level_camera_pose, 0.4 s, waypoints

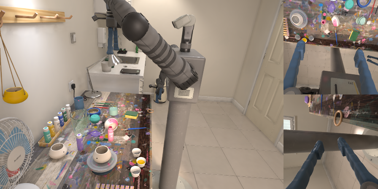R 181 650 1408, -13 36 -92, -30 87 38, 36. L -147 158 964, 0 100 0, 10 0 100, 124. Camera 714, 2 39 92, 100 -5 0
R545662602487536408470587538036 L463540491500600500510500600124

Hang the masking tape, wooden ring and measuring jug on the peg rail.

R547668596448523418496595530036
